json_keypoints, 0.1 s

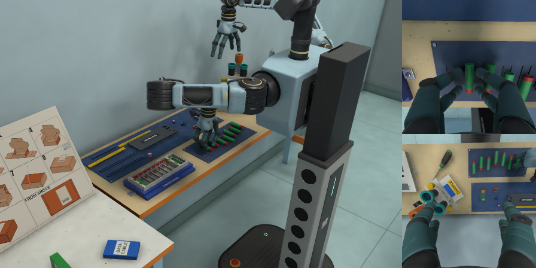R 456 -131 316, 0 0 -100, 0 100 0, 112, tips 19 -66 131, 19 66 131, -19 66 131, -19 -66 131. L 327 128 26, 0 0 -100, 1 -100 0, 22, tips 19 19 131, 19 -19 131, -19 -20 131, -19 19 131. Base. Camera -564 1216 901, 56 -66 -51, -75 -66 3
{"right": {"points": [456.2, -131.1, 436.5, 456.0, -197.0, 316.5, 456.0, -65.3, 316.5], "thumb": [18.6, -65.8, 131.2], "index": [18.6, 65.7, 131.2], "middle": [-18.6, 65.7, 131.2], "ring": [-18.6, -65.7, 131.2]}, "left": {"points": [327.0, 127.8, 145.6, 327.5, 106.9, 25.6, 327.2, 148.8, 25.6], "thumb": [18.9, 18.9, 131.3], "index": [18.6, -19.2, 131.1], "middle": [-18.6, -19.6, 131.4], "ring": [-18.6, 18.6, 130.6]}, "base": [0.0, 0.0, 0.000]}

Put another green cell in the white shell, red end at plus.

{"right": {"points": [456.3, -131.3, 436.4, 456.0, -197.2, 316.5, 456.0, -65.5, 316.4]}, "left": {"points": [326.8, 127.7, 137.5, 327.1, 107.0, 17.5, 326.8, 148.6, 17.5], "thumb": [18.9, 18.8, 131.3], "index": [18.6, -19.2, 131.2], "ring": [-18.6, 18.7, 130.5]}, "base": [0.1, 0.1, 0.000]}
